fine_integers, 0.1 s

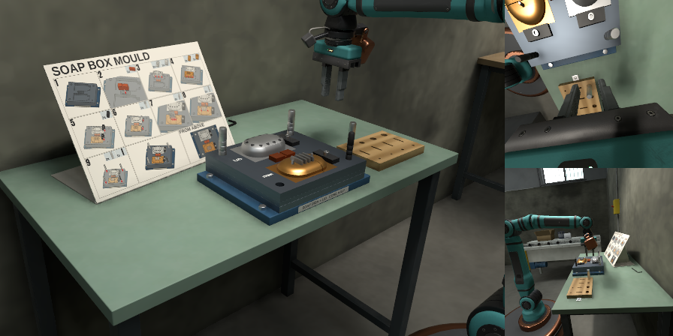R 590 -56 997, 0 1 -100, 100 -10 0, 35. Camera -72 929 1332, 62 -66 -42, -72 -69 3
58993,-5614,99690,-23259,-21056,-88,3512

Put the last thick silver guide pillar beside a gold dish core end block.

57129,-11248,95883,-23307,-21097,37,3512
